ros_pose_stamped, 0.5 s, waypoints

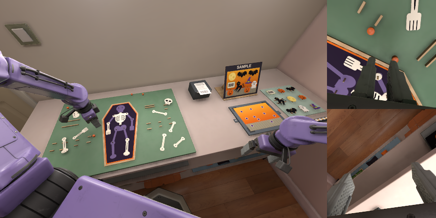R 399 -304 898, 0 0 -100, 0 100 0, 94. L 362 463 866, 0 -1 -100, 58 81 0, 22. Base. Head 16 50. Camera 124 22 1409, 61 18 -77, 28 -96 0
right_pose: {position: {x: 0.3990, y: -0.3041, z: 0.8982}, orientation: {x: 0.000, y: -1.000, z: 0.000, w: 0.000}}
right_gripper: {position: 0.0940}
left_pose: {position: {x: 0.3622, y: 0.4629, z: 0.8658}, orientation: {x: 0.307, y: 0.952, z: -0.003, w: 0.003}}
left_gripper: {position: 0.0218}
base: {forward: 0.0000, left: 0.0000, turn_left: 0.000}
head: {pan: 0.286, tilt: 0.877}

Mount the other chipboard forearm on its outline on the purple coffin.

right_pose: {position: {x: 0.3992, y: -0.3042, z: 0.8981}, orientation: {x: 0.000, y: -1.000, z: 0.000, w: 0.000}}
left_pose: {position: {x: 0.2957, y: 0.5522, z: 0.8481}, orientation: {x: 0.188, y: 0.982, z: -0.001, w: 0.000}}
